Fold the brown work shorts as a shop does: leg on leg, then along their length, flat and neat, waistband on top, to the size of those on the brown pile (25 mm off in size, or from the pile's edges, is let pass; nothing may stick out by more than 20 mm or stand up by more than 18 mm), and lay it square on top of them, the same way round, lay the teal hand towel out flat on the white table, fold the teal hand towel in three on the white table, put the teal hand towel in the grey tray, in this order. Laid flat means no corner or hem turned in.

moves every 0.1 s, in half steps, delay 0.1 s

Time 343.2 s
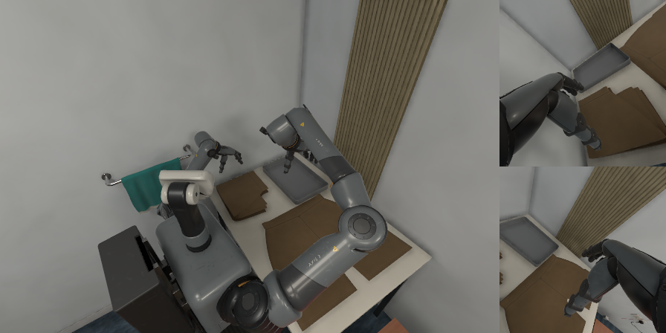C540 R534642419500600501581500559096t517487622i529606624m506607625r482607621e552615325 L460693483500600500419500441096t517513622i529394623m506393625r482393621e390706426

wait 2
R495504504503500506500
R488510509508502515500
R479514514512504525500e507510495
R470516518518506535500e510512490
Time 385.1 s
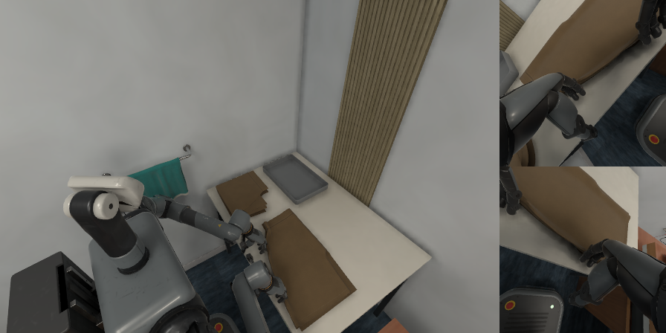C540 R498748346467594492591534523070t517503624i527590625m506590625r484590621e505694254 L483748395468594492409467476070t517497623i528410625m506410625r484410621e387690416

R482494495502498496500 L480494496500500496500
R486490497502500492500 L480490498502500492500
R489486499502500488500 L482486499503500490500
R488482500502500488500 L483484498502500488500
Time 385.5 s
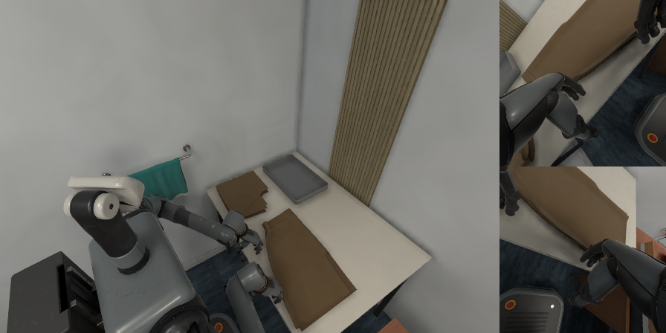C540 R494746345471595493593530523070t517503624i527590625m506590625r484590621e504695254 L478746394471596493408470476070t517497623i528410625m506410625r484410621e381688416

R491480500503500490500 L487480500502500488500
R494480499503500490500 L488480500503500490500
R496482498503500490500 L491480500502500492500
R497484501502500492500 L491482500502500492500
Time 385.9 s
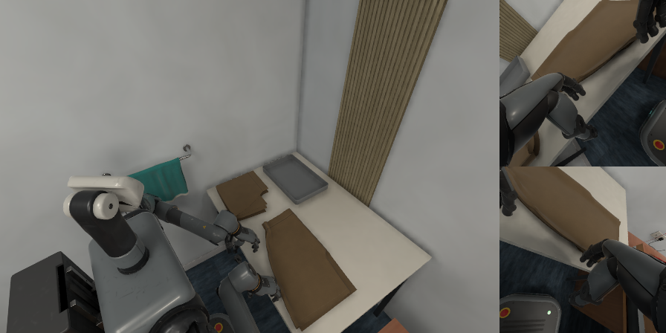C540 R493742345479598495595522524070t517503624i527590625m506590625r484590621e504696254 L476742394480598495405479476070t517497623i528410625m506410625r484410621e374686416

R497486501501500494500 L495486502501500494500
R497490501 L497492501
hold
hold
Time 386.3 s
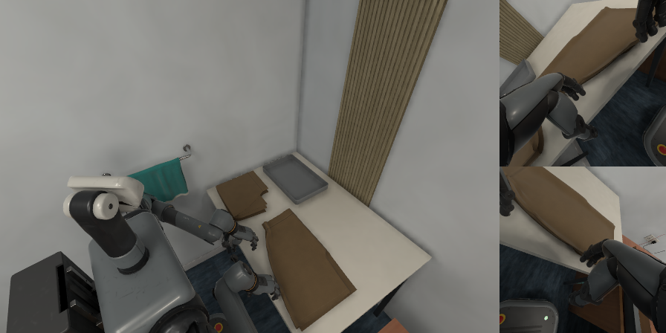C540 R492740345482598496595518524070t517503624i527590625m506590625r484590621e504696255 L475740394483598496405483475070t517497623i528410625m506410625r484410621e372685416

hold
L504496509
L509492521499498502500
L514490528499494502500
L519490533500494504500
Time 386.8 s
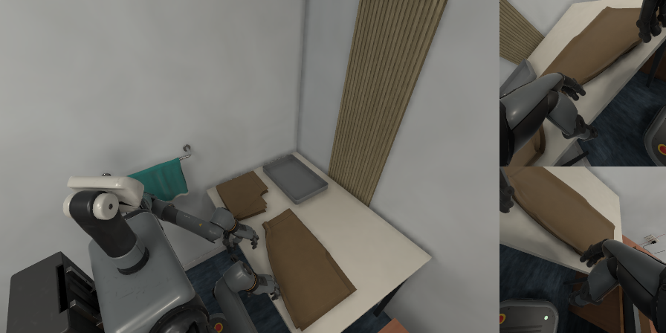C540 R492740345482598496595518524070t517503624i527590625m506590625r484590621e504696255 L476739397482598495405482474070t517497623i528410625m506410625r484410621e374684417

L521490537500494504500
L524490540498494504500
L525490541498494504500
L529490543500492504500
